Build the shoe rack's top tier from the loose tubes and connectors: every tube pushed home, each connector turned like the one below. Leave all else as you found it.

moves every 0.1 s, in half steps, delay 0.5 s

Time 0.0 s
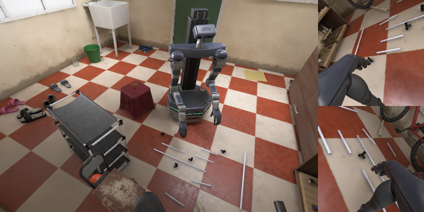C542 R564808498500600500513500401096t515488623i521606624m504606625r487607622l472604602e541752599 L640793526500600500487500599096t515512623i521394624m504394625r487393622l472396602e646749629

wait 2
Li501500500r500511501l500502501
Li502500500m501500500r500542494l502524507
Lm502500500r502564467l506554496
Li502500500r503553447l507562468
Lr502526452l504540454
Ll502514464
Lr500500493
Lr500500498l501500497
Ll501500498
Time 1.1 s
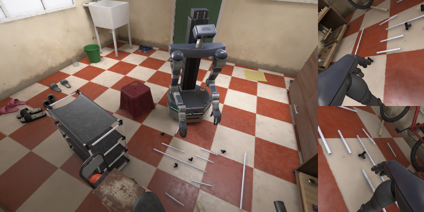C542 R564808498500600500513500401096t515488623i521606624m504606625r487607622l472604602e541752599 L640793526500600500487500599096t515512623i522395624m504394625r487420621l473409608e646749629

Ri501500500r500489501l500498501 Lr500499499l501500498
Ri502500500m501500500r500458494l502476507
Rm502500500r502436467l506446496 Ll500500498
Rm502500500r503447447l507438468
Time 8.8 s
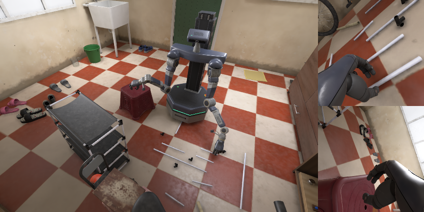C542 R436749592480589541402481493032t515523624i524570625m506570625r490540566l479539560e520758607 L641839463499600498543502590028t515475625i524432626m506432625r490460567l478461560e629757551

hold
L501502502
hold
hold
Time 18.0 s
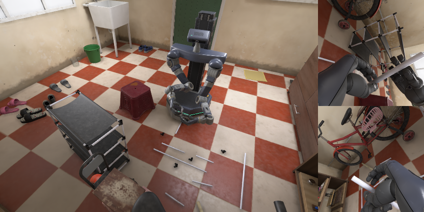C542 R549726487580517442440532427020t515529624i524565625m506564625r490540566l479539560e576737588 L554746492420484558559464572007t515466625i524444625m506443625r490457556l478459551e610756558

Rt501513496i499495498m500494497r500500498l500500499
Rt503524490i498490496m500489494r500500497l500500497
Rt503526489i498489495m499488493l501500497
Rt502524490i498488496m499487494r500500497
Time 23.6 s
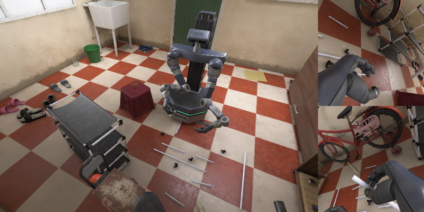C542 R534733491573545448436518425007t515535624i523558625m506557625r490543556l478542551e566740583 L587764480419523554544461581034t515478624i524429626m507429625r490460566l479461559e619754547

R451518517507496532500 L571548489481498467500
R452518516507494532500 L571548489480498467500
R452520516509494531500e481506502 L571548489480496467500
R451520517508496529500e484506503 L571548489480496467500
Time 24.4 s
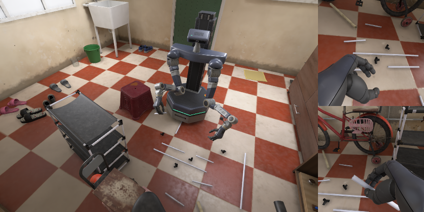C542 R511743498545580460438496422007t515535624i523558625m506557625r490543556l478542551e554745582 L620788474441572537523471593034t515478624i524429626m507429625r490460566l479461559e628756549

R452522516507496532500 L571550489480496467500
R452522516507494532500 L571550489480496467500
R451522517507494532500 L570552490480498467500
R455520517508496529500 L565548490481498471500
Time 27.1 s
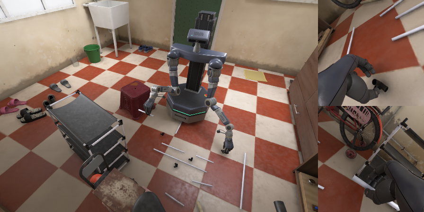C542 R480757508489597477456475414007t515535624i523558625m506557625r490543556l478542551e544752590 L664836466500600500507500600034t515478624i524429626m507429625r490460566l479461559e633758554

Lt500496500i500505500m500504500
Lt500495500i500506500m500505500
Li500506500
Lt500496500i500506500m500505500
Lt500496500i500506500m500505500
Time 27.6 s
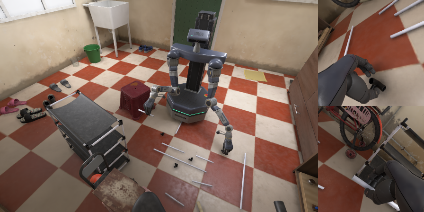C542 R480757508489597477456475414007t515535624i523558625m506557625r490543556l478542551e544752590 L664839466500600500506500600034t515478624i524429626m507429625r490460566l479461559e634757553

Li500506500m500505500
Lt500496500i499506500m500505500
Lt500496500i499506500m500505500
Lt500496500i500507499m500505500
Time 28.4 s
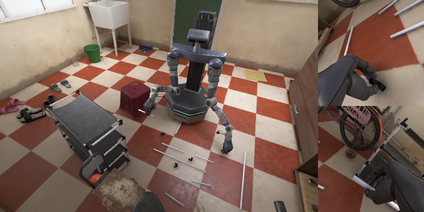C542 R480757508489597477456475414007t515535624i523558625m506557625r490543556l478542551e544752590 L664839466500600500507500600014t515469624i524442626m507440625r490460566l479461559e633757553

Lt501483495i498508497m500506497r500500497l501500497
Li498509497m500508497r500500497l501499497
Lr500500497
Li498510496r500500497l500500498
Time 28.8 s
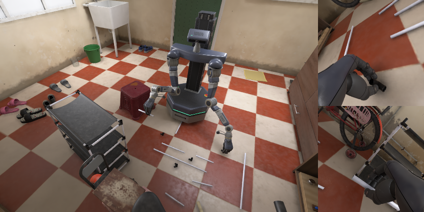C542 R480757508489597477456475414007t515535624i523558625m506557625r490543556l478542551e544752590 L664839466500600500507500600011t515469625i524445626m506443626r490460566l479461559e633757553

Lr500500497l500500498
hold
Li498508497r500499497l500499498
hold
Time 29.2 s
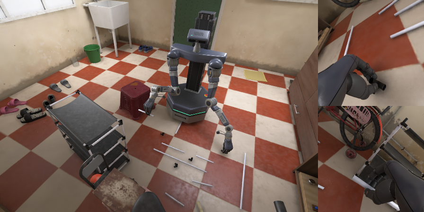C542 R480757508489597477456475414007t515535624i523558625m506557625r490543556l478542551e544752590 L664839466500600500507500600008t515466624i524444626m506442625r490460563l479461556e633757553

hold
R518504497497496488500 L500486500r500499499l500499499
R535510491495492478500 L500470500
R541514489495492474500e508496494 L498450501
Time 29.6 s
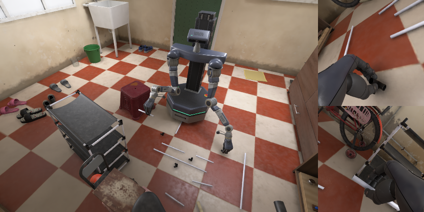C542 R480757508489597477456475414007t515535624i523558625m506557625r490543556l478542551e544752590 L664839466500600500507500600008t515467624i524445626m506443625r490460558l479460553e633757553

R541514489495492472500e510496493 L494434502r499499499l500500499
R542512491495492472500 L483428505
R542514491495492472500 L471432508501504502500t501482494i498510497m499508496
R543514488495492474500 L452436510499510503500t501479492i498511496m499509495r500499499
R541516489495492474500 L435440515499516503500t501477491i497512495m499511494
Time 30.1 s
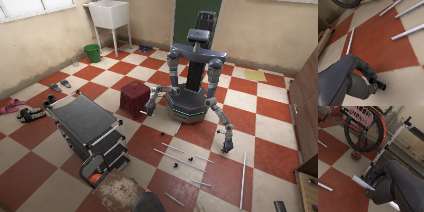C542 R484758507497597475457477413007t515535624i523558625m506557625r490543556l478542551e544752590 L664837466500600499507501600008t515467624i524445626m506443625r490459557l478459552e633758554

R541514489495492472500 L423442518500518504500
R541514489495492472500 L416444518500518504500t502478492i497511495
R543514488493492473500 L413446520500518504500
R543516488493492475500 L413446520500518504500
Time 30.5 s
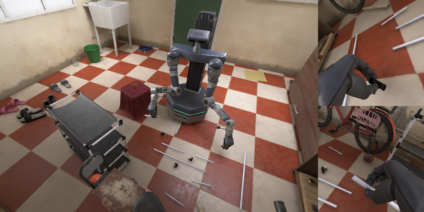C542 R496762504521594472458483411007t515535624i523558625m506557625r490543556l478542551e546751589 L659820467500600499509501600008t515467624i524445626m506443625r490458556l478459551e630760560

R541516489495492474500 L414444517500518504500
R542516491495492472500 L414444517500518504500
R543516488495492472500e510496498 L413446520500518504500
R543516488495492474500 L413444520500518504500
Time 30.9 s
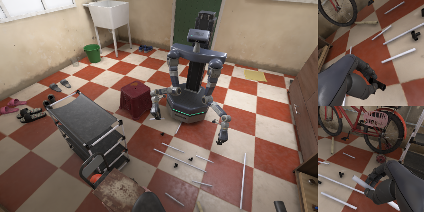C542 R505765502539587471460488409007t515535624i523558625m506557625r490543556l478542551e546751589 L644809470498600499520502598007t514466624i523445626m506443625r490457556l478459551e628761568

R543514488495492474500 L415444519500518504500t502481493i498510496m500509495
R543516488495494474500 L415444519500518504500t501484494i498509497m500508496
R543516488493494473500 L412444518498518505500t501485495i498508497
R543516488493492473500 L412444518497518503500
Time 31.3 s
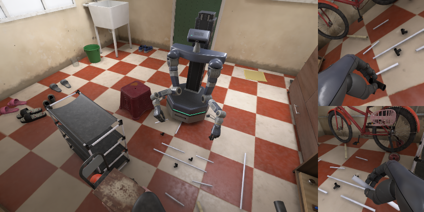C542 R515768499558576471464492407007t515535624i523558625m506557625r490543556l478542551e547752590 L625798474495600499533503594007t514466624i524446625m506443625r490457556l478459551e628762573

R543518488495492474500 L413446520499518503500
R545516487495492474500 L415446519500518504500
R545516487495492474500 L415444519500518504500
R543518488495492474500 L413444520500518504500
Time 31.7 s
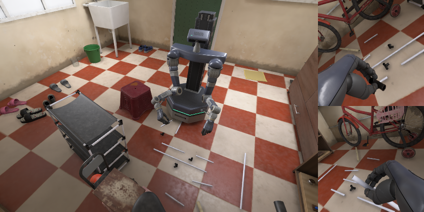C542 R526772496576559472468496405007t515535624i523558625m506557625r490543556l478542551e549751590 L604784479491600499547505588007t514466624i524445626m506443625r490457556l478459551e627762573

R543518488495492472500 L413444520500518504500
R545518487493492473500 L413444520500518504500e463486459
R545518487493492475500 L415444519500518504500
R541516489496494476500 L420448517500516504500
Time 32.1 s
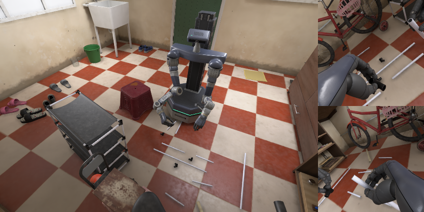C542 R537775494588541475474499404007t515535624i523558625m506557625r490543556l478542551e549750589 L584772483489599500558507581008t514467624i524445626m506443625r490457556l478459551e625761568

R525508493498496486500 L450468510499510503500
L483488505
R501498502500500500500
hold
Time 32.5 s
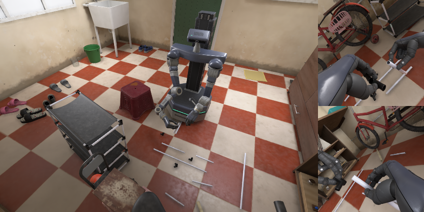C542 R547779491596521480480499402007t515535624i523558625m506557625r490543556l478542551e548749585 L565760487486599501569509572008t514467624i524445626m506443625r490457556l478459551e619759559

hold
hold
L503500501
R500498500
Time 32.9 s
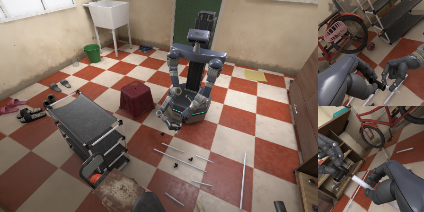C542 R551780490598512482482500402007t515535624i523558625m506557625r490543556l478542551e546747583 L556755489485599501573510568008t514467624i524445626m506443625r490457556l478459551e614756554

hold
hold
L500504500
L500510500503502501500
L498512501503502503500
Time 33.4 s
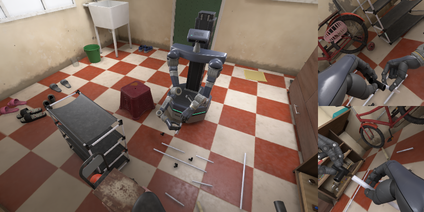C542 R551780490598512482482500402007t515535624i523558625m506557625r490543556l478542551e546747583 L556755489485599501573510568008t514467624i524445626m506443625r490457556l478459551e615756554

L498510501503500503500
hold
L500500500
hold
hold
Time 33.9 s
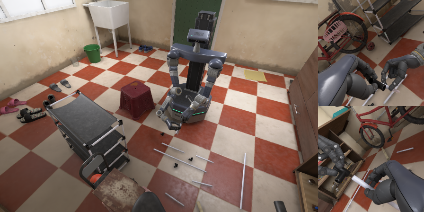C542 R551780490598512482482500402007t515535624i523558625m506557625r490543556l478542551e546747583 L556756489485599502573510567008t514467624i524445626m506443625r490457556l478459551e615757555

hold
hold
hold
L499498503
hold
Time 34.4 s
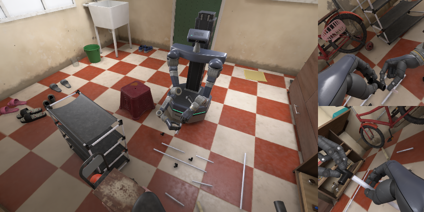C542 R551780490598512482482500402007t515535624i523558625m506557625r490543556l478542551e546747583 L556758489483599504573510568008t514467624i524445626m506443625r490457556l478459551e615757555

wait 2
Ri500494498m499490495 L500500500
L500504500
L498506501
L498504501
L499504503
L501504502
L500504500
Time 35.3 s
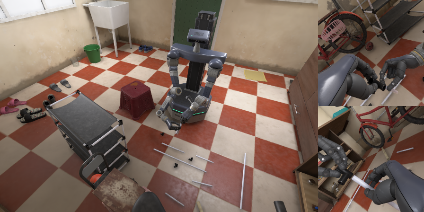C542 R551780490598512482482500402007t515535624i524558625m506557625r490543556l478542551e546747583 L556758489483599504573510568008t514467624i524445626m506443625r490457556l478459551e615757555

L498504501
L498504501
hold
hold
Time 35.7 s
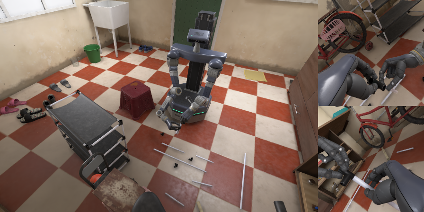C542 R551780490598512482482500402007t515535624i524558625m505557625r490543556l478542551e546747583 L556759489483599504573510568008t514467624i524445626m506443625r490457556l478459551e615757556

L501500502
hold
Lt501492498i499505499m500504499
Lt500499500i500501500m500501500
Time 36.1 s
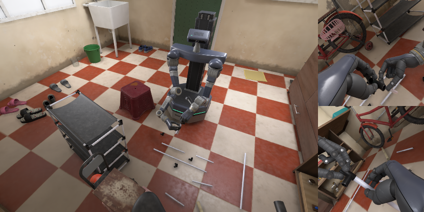C542 R551780490598512482482500402007t515535624i524558625m505557625r490543556l478542551e546747583 L555760489483599504573510568007t514467624i524445626m506443625r490457556l478459551e616757556

Lt500502500i500499500m500498500
Lt500503500i500497500m500497500
Lt500503499i500496499m500496499
Lt500507500i500488500m500492500r500501502l500501501
Lt501508500i500486499m500490500r500503503l501502505
Lt501505501i500489500r500502506l500501504
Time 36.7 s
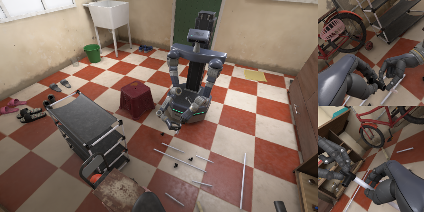C542 R551780490598512482482500402007t515535624i524558625m505557625r490543556l478542551e546747583 L555760489483599504573510568009t514468625i524445626m506442626r490457556l478459551e616757556

Lt501502500r500501504l501502504
Lr500500503l501501505
Lr500500502
Rt501515495i498493497m500491495 Lr500500502l500499503
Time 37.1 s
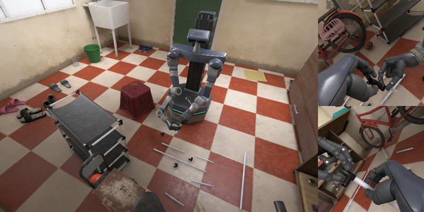C542 R551780490598512482482500402007t515535624i524558625m505557625r490543556l478542551e546747583 L555760489483599504573510568021t514473624i524437626m506436625r490458557l478459551e616757556

Lr500500502l500500501
Lr500500502l500500501
Rt501516494 Lr500500502
Rt501518494i499492497m500490495 L502490499r500500502
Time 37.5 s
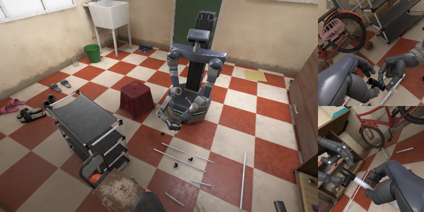C542 R551780490598512482482500402007t515535624i524558625m505557625r490543556l478542551e546747583 L555760489483599504573510568032t515476624i524430625m506430625r490460561l478461556e616757556

Rt501519493 L504478500
L506460499
L506442499501500502500
L506438498507498510500
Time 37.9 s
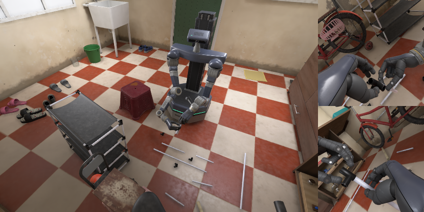C542 R551780490598512482482500402007t515535624i523557625m505557625r490543556l478542551e546747583 L555760489483599504573510568032t515476624i524430625m506430625r490460564l478461559e616757556

R498494501 L504448498517496519500
R494484502 L502458499522494525500
R492474506499502498500 L499466498523492527500
R488466507499506498500 L497472499523492527500
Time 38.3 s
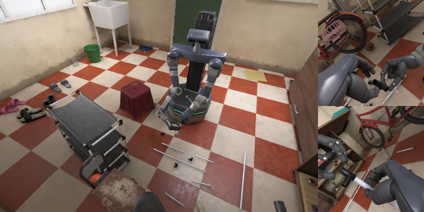C542 R551780490598512482482500402007t515535624i524557625m505557625r490543556l478542551e546747583 L556754489483598504573510568032t515476624i524430625m506430625r490460566l478461560e615756554

R486460508499506498500e521502508 L496474500523494527500
R482454510497506499500 L496472500523494527500
R482448508497506499500 L496472500523494527500
R480448509499506498500 L494474501523494527500
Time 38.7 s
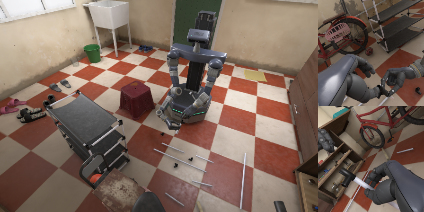C542 R550778490598512482482500402007t515535624i524557625m505557625r490543556l478542551e547747583 L556743489468594515569512572032t515476624i524430625m506430625r490460566l478461560e612753549

R481448510499504498500 L494474501523494527500
R482448510499504498500 L496474500523492527500
R482448508499506498500 L496476502523492527500
R480450509498506496500 L494476502523494527500
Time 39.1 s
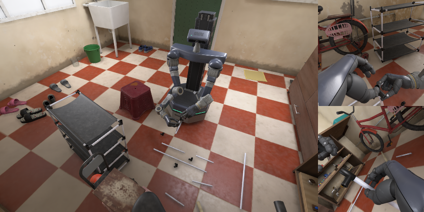C542 R547769492597511477477499403007t515535624i524557625m505557625r490543556l478542551e551748586 L555737489448581528562513577032t515476624i524430625m506430625r490460566l478461560e611753548

R481450510498506496500 L494474502523494527500
R481448510499506498500 L494474502523494527500
R482448510499506498500e508492492 L494476502523494527500
R482448508497506499500 L494476501523492527500
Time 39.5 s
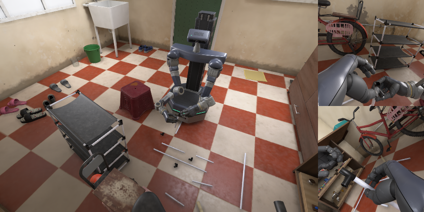C542 R543759493596510474474499404007t515535624i524557625m505557625r490543556l478542551e553749587 L553731489433565536556512582032t515476624i524430625m506430625r490460566l478461560e610753548

R482448508497506499500 L494476502523492527500
R480448509499504498500 L493474503523494527500
R481448510499504498500 L493474503523494527500
R481448510499506498500 L493476503523494527500
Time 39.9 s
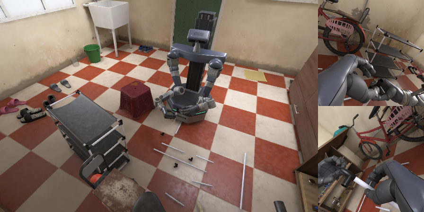C542 R538746495595509468468499405007t515535624i524557625m505557625r490543556l478542551e555749588 L551724489419540543549508587032t515476624i524430625m506430625r490460566l478461560e610754551

R482448508499506498500 L492476506522494525500
R485460506499504498500 L494480502518494521500
R493480505
hold
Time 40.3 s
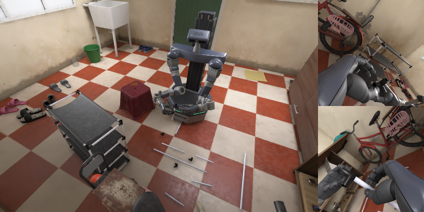C542 R534737496593507465465499406007t515535624i524557625m505557625r490543556l478542551e556747586 L549719490411518543544503590032t515476624i524430625m506430625r490460566l478461560e610756555

Rt502519493
hold
hold
L480498513499500503500
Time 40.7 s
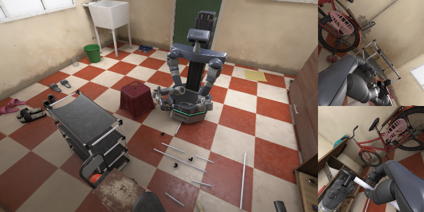C542 R530726498592506461461499408007t515535624i524557625m505557625r490543556l478542551e555745584 L548713490408493539540497592032t515476624i524430625m506430625r490460566l478461560e611757560

L462496523498500505500
L464496522
L478496514
L482496510
L483498507
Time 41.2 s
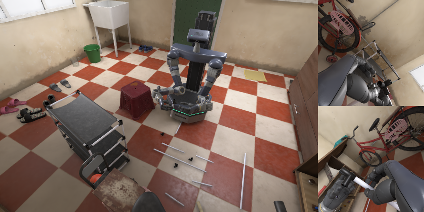C542 R530726498592506461461499408007t515535624i524557625m505557625r490543556l478542551e555745583 L548713490408493539540497592032t515476624i524430625m506430625r490460566l478461560e611757561

L490498507
hold
hold
hold
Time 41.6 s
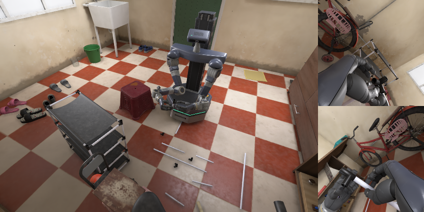C542 R530726498592506461461499408007t515535624i524557625m505557625r490543556l478542551e555745583 L541712493409491540540499592032t515476624i524430625m506430625r490460566l478461560e611758563

L500498496500508500500
L501498493500514500500
L502498495498510501500
hold
